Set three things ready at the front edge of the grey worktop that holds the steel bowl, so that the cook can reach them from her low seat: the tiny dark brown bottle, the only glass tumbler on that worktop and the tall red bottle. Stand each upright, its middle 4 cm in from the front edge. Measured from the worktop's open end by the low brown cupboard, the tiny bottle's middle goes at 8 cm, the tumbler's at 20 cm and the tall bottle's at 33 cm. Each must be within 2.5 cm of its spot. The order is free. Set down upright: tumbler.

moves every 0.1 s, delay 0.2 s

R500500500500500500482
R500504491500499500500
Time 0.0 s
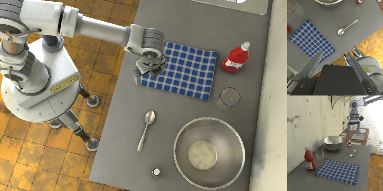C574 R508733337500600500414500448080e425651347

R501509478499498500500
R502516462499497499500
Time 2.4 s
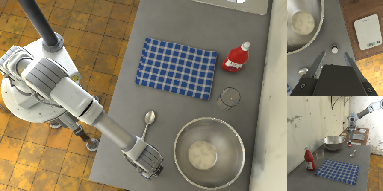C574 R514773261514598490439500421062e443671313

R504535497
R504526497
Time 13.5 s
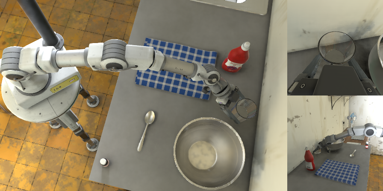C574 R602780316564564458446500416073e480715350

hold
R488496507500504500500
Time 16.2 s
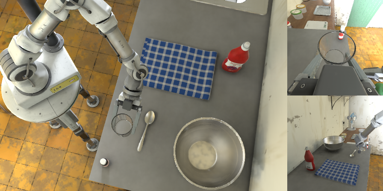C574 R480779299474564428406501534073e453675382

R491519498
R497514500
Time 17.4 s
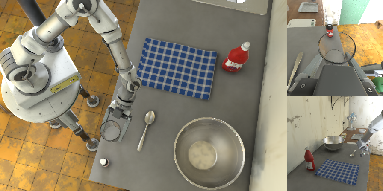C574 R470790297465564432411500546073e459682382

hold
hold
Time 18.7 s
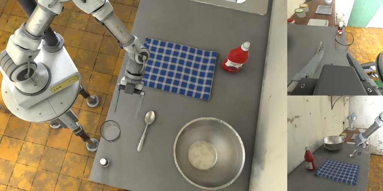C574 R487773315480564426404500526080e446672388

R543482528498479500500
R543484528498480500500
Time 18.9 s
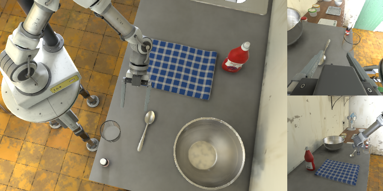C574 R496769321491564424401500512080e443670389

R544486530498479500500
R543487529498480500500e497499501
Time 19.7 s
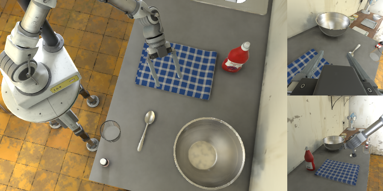C574 R530758345534559427409499457080e440669392

R545494536497479497500
R546495537497479497500
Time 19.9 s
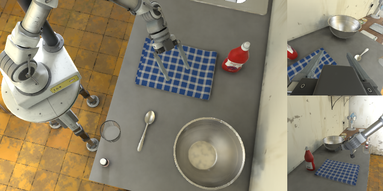C574 R539757352544557431416500446080e441670393

R547496536498479497500
R548497534498479497500
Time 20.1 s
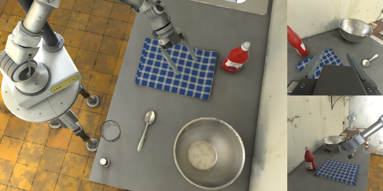C574 R548756359555555437425500434080e442672394

R550498533499479497500
R552500532499479498500
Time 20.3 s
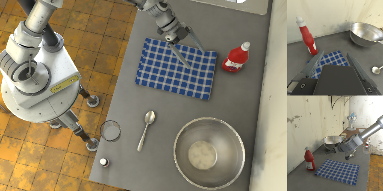C574 R557755366564553444435500424080e444675395

R551502525499480499500
R546505516500482499500
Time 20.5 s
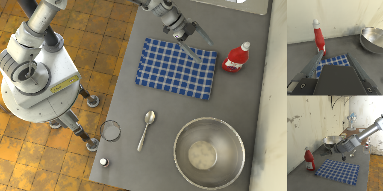C574 R567755373572551453446500416080e447678396

R535507509500487499500
R519505503500493499500
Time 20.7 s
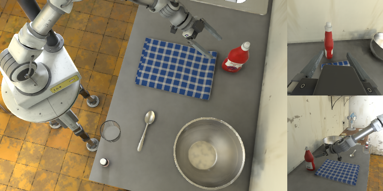C574 R577755377578550463457499410080e451681395

R507502501
R501499499
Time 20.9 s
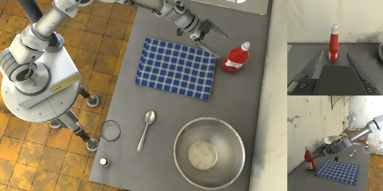C574 R583757379581550469464500407080e455685393

hold
hold
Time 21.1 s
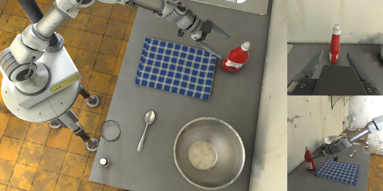C574 R584757379581550470465500406080e456686393

R509504497
R520510494
R532518489
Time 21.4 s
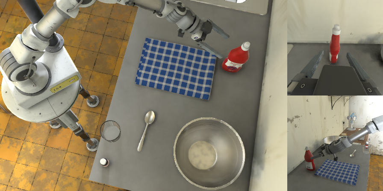C574 R584757379581550470465500406080e456686393

R537521488
R536521487
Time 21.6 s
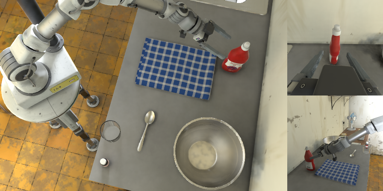C574 R587758378581550470465500406080e459689391

R532519489
R524514491
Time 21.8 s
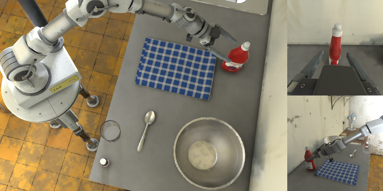C574 R594762376581550469465500406080e465695387

R518511493
R511506496
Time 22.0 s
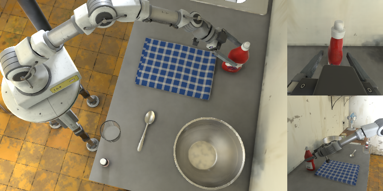C574 R601766373581550469465500406080e471702382

hold
hold
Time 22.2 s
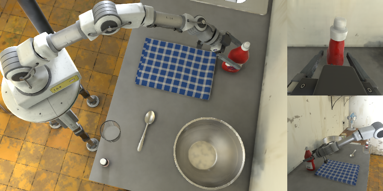C574 R605769372581550469465500406080e473707380

R500499500500499500460
R500500500500500500460
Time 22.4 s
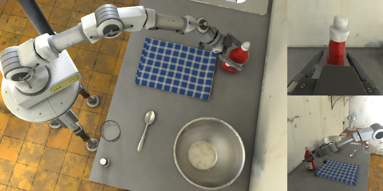C574 R606769371581550470465500406080e474709379

R500500500500500500460
hold
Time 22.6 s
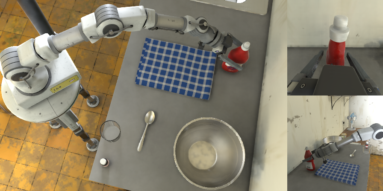C574 R606769371581550470465500406078e474709379

hold
hold
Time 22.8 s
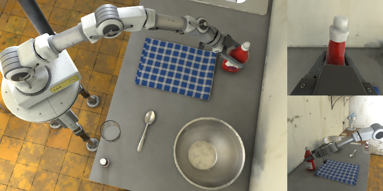C574 R606769371581550470465500406051e474709379

R500499500
R500492500
R499483501
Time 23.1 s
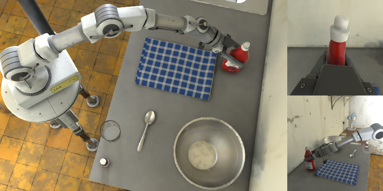C574 R606769371581550470465500406050e474709379

R497472501
R493466502
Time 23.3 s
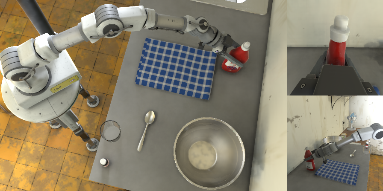C574 R606769371581550470466500406050e474709379

R494474502
hold
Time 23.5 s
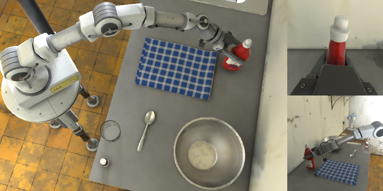C574 R605763371581550470465499406050e473706378

hold
hold
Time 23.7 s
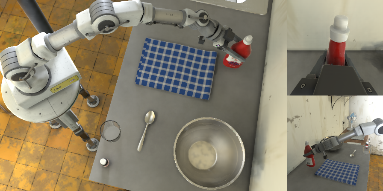C574 R604758372581550470466500406050e472701378

hold
hold
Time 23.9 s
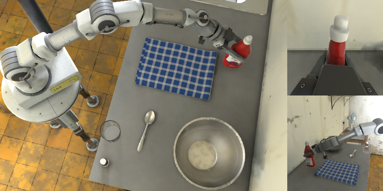C574 R604758372581550470465500406050e472701378

R486496495500505500500
R471493488500510500500
R455490482500515500500
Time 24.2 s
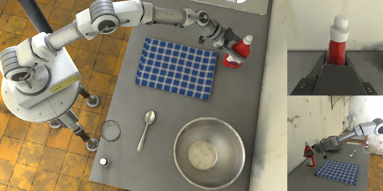C574 R604758372581550470465500406050e472701378

R446491477500518500500
R441493475500519500500
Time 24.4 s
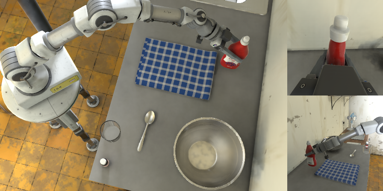C574 R599757370580550465460500408050e469697381

R439493474500519500500e472470514
R439493473500519500500
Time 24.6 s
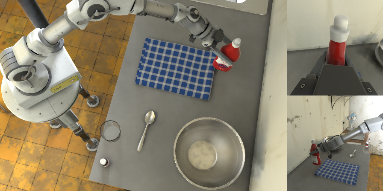C574 R589756366575550457450500413050e463690385

R439493473500519500500
R440494474500519500500
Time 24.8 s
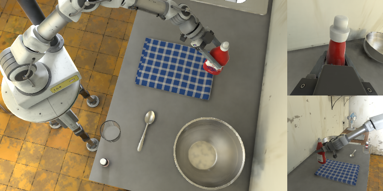C574 R578755361569550448440500420050e457685389

R439495474500520501500
R439495474500520501500
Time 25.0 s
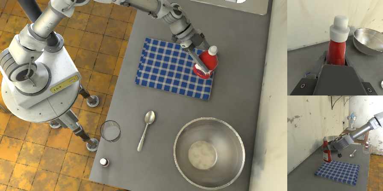C574 R566753356563550440431501428050e452679390

R438496474500520500500
R438498475499519500500
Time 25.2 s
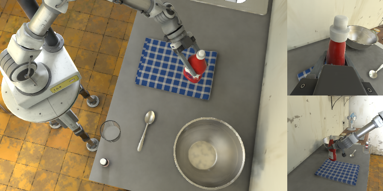C574 R554753351554550433422501437050e447675391

R437499476499519500500
R436501477500520501500e485485494
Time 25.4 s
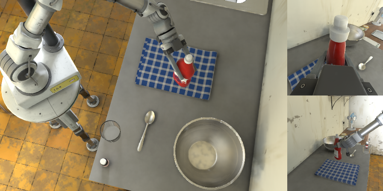C574 R543752346545550426415501448050e443672391

R437502478500520500500e487486492
R437505478500520500500e489488491
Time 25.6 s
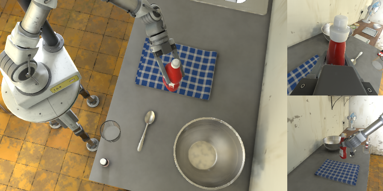C574 R530752341536550421409500459050e439669391

R437507479499519500500e491490490
R437510481500519501500e493492492
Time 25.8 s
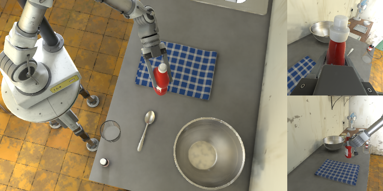C574 R518752337525550417404501471050e437666390

R438513482500519501500
R441518484500518501500
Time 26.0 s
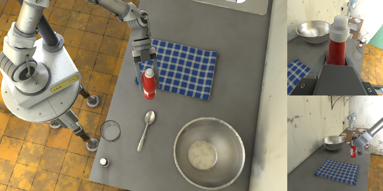C574 R506754333515550415401501483050e434663388

R446522485500517500500
R459525489500513500500
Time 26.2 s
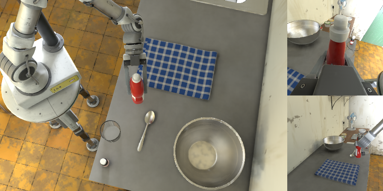C574 R494756329504550414400500496050e433662387

R474524494500508500500
R487520498
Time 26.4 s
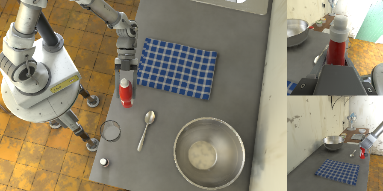C574 R484761326494550414400500507050e434662387

R495515499
R499508500
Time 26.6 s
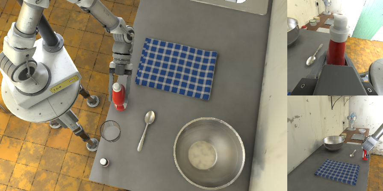C574 R478766325489550414401501513050e436664388

hold
hold
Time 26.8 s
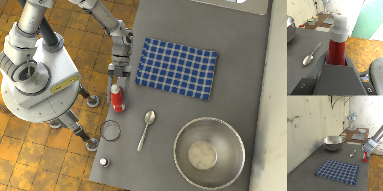C574 R477769325488550414401501514050e437666390

hold
R500499500
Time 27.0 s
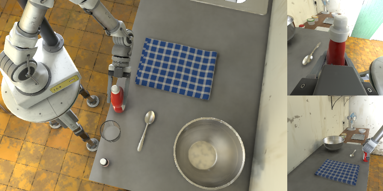C574 R477769325488550414401501514050e438667390

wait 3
R500500500500500500530
hold
